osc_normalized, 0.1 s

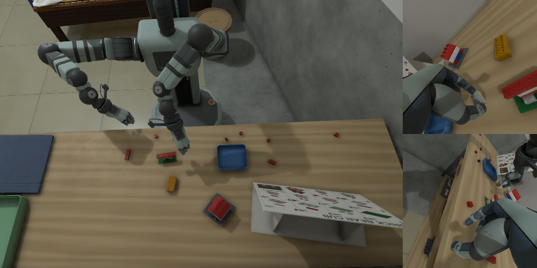R 377 -203 62, 2 5 -100, 36 93 5, 21, tips 13 16 104, 13 63 106, 5 37 62, -9 34 55. L 528 43 71, 5 3 -100, -91 -42 -6, 11, tips 13 -23 104, 13 -55 105, 6 -37 56, -8 -35 50. Base. Camera 911 158 1037, -42 -3 -91, 2 100 -4

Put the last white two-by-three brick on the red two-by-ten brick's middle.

[0.000, 0.000, 0.000, 0.000, 0.000, 0.000, 0.48, 0.000, 0.000, 0.000, 0.000, 0.000, 0.000, 0.000, 0.000, 0.000, 0.000, 0.000, 0.000, 0.014, -0.119, 0.000, 0.005, 0.001, -0.109, 1.00, 0.000, 0.000, 0.000, 0.000, 0.000, 0.000, 0.000, 0.000, 0.000, 0.000, 0.000, 0.000, 0.000, 0.000, 0.000]
